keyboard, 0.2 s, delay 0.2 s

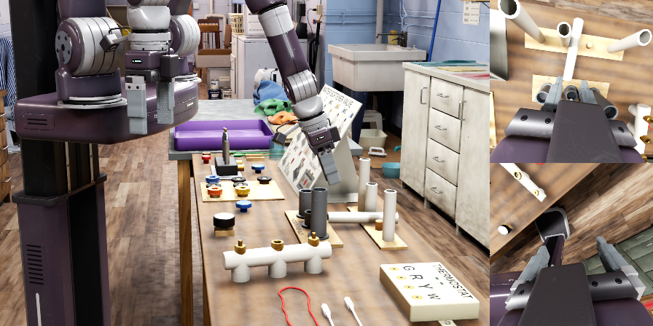R -160 205 1165, 0 100 0, -32 0 -95, 94. L 201 402 1542, 34 94 1, 4 -1 -100, 34. Base. Camera 527, 0 23 97, 100 0 0

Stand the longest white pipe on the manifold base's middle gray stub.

L> d3 f13 l3 z6
